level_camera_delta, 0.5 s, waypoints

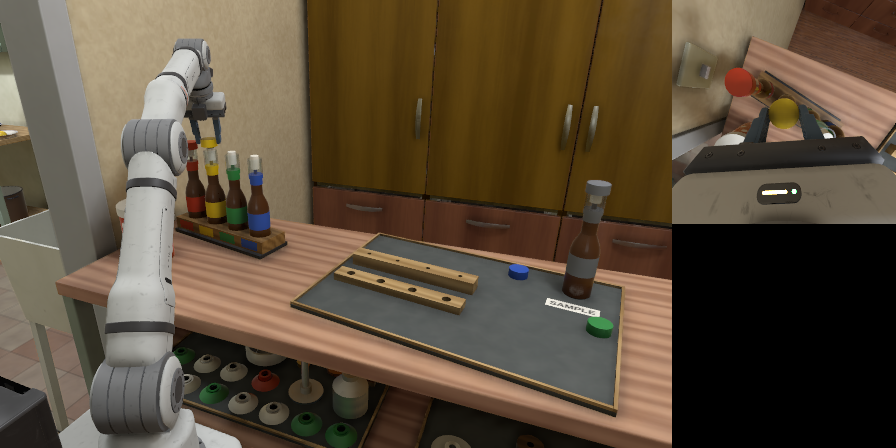R -339 254 1223, -3 94 34, 100 1 5, 42. Base. Camera 1662, 0 38 93, 100 1 0

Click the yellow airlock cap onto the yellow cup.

R500514502500500500491 B500500500
